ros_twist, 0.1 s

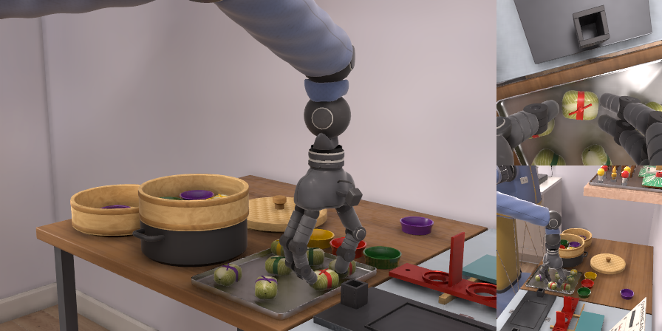R 651 -573 43, 0 0 -100, -99 16 0, 50, tips 0 -37 176, 15 35 178, -15 35 178. Base. Camera -120 -1376 471, 59 78 -22, 80 -60 -1

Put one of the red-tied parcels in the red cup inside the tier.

twist: {linear: {x: -0.003, y: -0.001, z: -0.025}, angular: {x: 0.00, y: 0.00, z: 0.00}}
gripper: {position: 0.042}
thumb: {thumb_x: 0.000, thumb_y: 0.027, thumb_z: 0.000}
index: {index_x: 0.000, index_y: -0.019, index_z: 0.000}
middle: {middle_x: 0.000, middle_y: -0.022, middle_z: 0.000}
cmd_vel: {linear: {x: 0.000, y: 0.000}, angular: {z: 0.00}}
